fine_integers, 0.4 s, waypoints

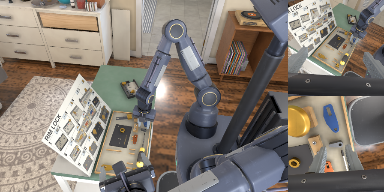R 355 -138 53, 0 0 -100, -99 17 0, 36. L 369 277 391, 32 -80 -50, -89 -43 11, 110. Base. Camera 290 564 948, 7 -72 -69, -99 -12 3
35463,-13769,5253,20223,-24030,-5,3646,36942,27694,39115,19804,-11552,10438,11000,0,0,0

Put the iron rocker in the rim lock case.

35568,-13736,2603,20324,-23932,-8,3646,36969,27700,39108,19805,-11561,10446,11000,11,3,3
